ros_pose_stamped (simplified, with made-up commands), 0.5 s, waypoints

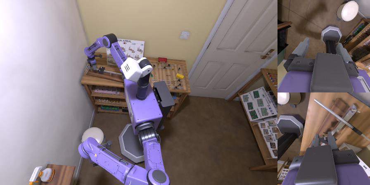R 349 -640 149, 0 1 -100, 24 -97 -1, 29. L 379 251 323, 0 0 -100, 0 -100 0, 94. Base. Camera 234 446 1233, -19 -52 -83, -96 26 6
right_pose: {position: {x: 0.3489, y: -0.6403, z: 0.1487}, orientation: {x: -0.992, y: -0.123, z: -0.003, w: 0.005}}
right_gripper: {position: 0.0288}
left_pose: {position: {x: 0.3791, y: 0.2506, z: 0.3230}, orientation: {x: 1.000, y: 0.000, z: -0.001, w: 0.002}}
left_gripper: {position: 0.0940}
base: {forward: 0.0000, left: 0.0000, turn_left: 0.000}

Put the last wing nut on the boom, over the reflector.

right_pose: {position: {x: 0.3460, y: -0.6935, z: 0.1358}, orientation: {x: -0.933, y: -0.359, z: -0.001, w: -0.001}}
right_gripper: {position: 0.0000}
left_pose: {position: {x: 0.3791, y: 0.2513, z: 0.3229}, orientation: {x: 1.000, y: 0.000, z: 0.000, w: 0.000}}
